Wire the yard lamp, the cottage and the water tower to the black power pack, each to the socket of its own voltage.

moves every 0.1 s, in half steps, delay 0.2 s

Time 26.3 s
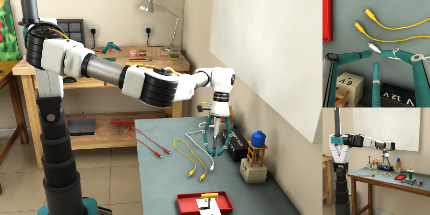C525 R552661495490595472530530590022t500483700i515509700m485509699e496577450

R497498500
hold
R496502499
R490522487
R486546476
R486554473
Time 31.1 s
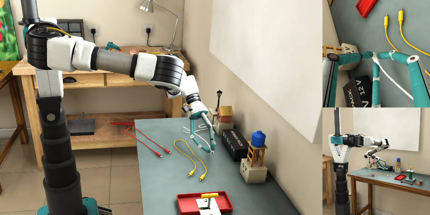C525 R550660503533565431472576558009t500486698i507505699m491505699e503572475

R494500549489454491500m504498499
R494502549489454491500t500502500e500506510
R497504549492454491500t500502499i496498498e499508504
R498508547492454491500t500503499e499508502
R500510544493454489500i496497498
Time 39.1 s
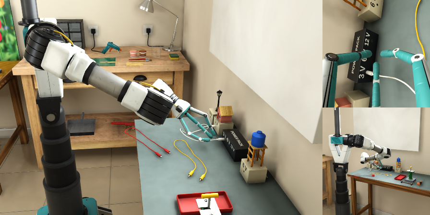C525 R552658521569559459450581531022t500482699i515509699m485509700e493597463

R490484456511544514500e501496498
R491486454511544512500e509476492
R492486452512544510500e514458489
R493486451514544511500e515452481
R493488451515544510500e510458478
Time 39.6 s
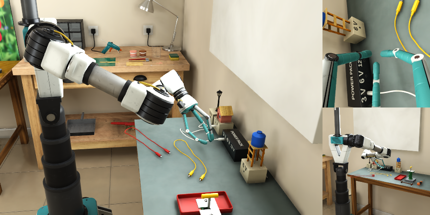C525 R549656510547569445456572553022t500482699i515509699m485509700e494594462

R492490450515544510500e506466474
R493492448517544508500e504462470
R493494451517544508500e505452468
R495496449518544507500e505444463
R493498451518544507500e505442465
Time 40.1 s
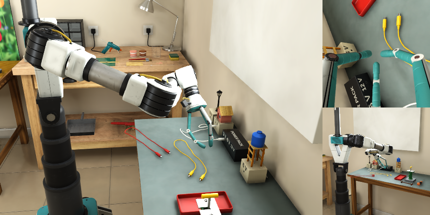C525 R546655499523578442471562573022t500482699i515509699m485509700e496585456

R494498454517544504500e502442463
R494500457519544502500e499444463
R496500458517544501500e493464464
R494502459518544499500e487480459
R495506462518544499500
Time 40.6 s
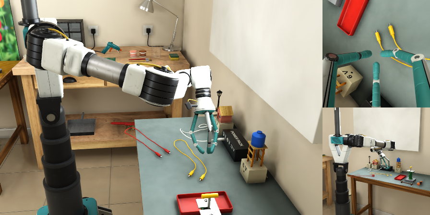C525 R544656489503586449496551586022t500482699i515509699m485509700e497573449

R496508463520544498500
R497510469518544497500
R496510473517544495500
R496512479517544495500
R497512485516542493500
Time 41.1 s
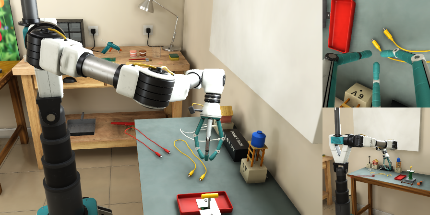C525 R543659482489592462526539588022t500482699i515509699m485509700e493573440

R499512489513534493500
R497508495509526495500
R497504497507516498500
hold
hold
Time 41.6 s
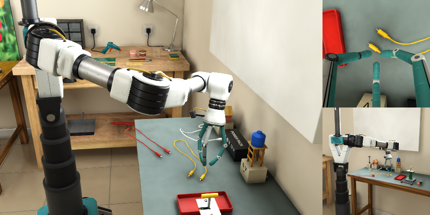C525 R543661481485595474548530583022t500482699i515509699m485509700e490575435

hold
R490522490498500499500
R482546478
R480556476
R487546484
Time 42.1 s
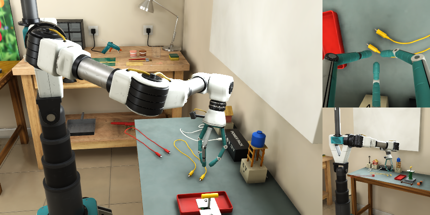C525 R542665479485596475549529582022t500482699i515509699m485509700e489576434

R494532495
R496522499e499504502
R492512494
R489504488
R489502488
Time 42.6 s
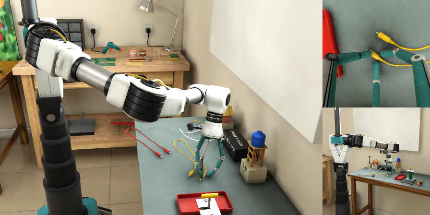C525 R540672477485596475549529582022t500482699i515509699m485509700e488578433

hold
hold
hold
R496500499i496498500m505497499
hold
R496500499495500503500i496498500m505497500
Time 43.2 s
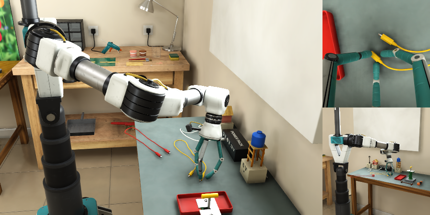C525 R539673475485596475549529582022t500483699i515509699m485509700e487578431

R499500502487500507500i496497500m504498500
R499500504480500512500i496497500m504498500
R501500508476500514500i499499500m501499500
R501500508473500514500t500505499i495498498m506497498
R501500508472500516500t500509497i490495495m511494495
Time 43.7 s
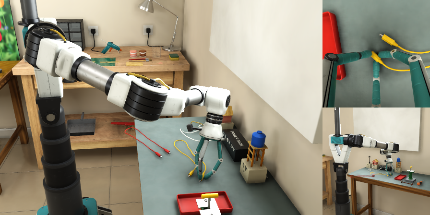C525 R539673475481593467547538580014t500482699i510505700m490505700e490579438

R502500507472500516500t500509497i488494495m512494495
R502500507475500515500
R501498506481500511500m511495496
hold
hold
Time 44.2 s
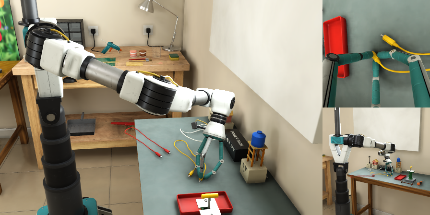C525 R539673475471582450542558570009t500486698i508504698m492504699e496582454

hold
hold
hold
R496488505499490502500t500504499i491497497m509496497e506484505
R495480509496480502500t500503499i492497497m508497497e512470510
R495470519493468502500i493498497e517450517
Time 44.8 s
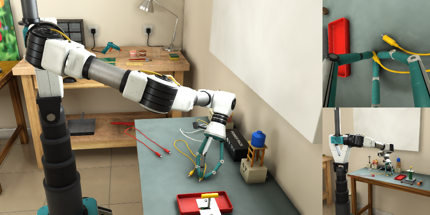C525 R539673475470580448541560569009t500486698i508504698m492504699e497582455

R495464529490462502500t500502500i494498498m507498498e520442526
R493462541489456504500e521444538
R491464552489454504500e519460544
R491470565487454503500i495498499m506498498e515476548
R491472575487454503500e515476558
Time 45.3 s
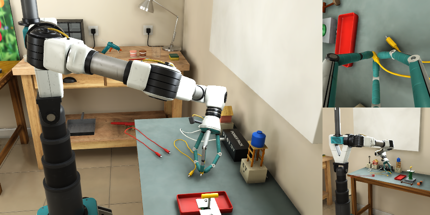C525 R539666479482576437521565573009t500486699i508504698m492504699e500571460

R492476583487454503500m505498498e516470575
R493476592487454500500e514474581
R492482599487454500500e510486586
R493484605488454498500
R493488610488452498500
